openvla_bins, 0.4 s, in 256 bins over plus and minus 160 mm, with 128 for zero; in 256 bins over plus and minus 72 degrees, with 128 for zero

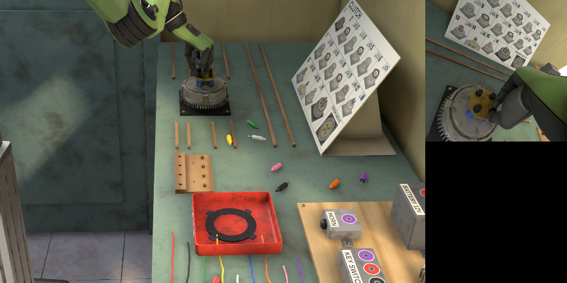R -35 -189 1646, -1 87 49, 96 15 -25, 0, tips 14 36 124, 16 57 125, 6 45 63, -10 42 57. Base. Camera 814, 3 -85 -53

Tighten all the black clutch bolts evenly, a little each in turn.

127 129 129 146 196 152 0 126 123 129 127 133 130 128 127 132 128 129 130 128 128 128
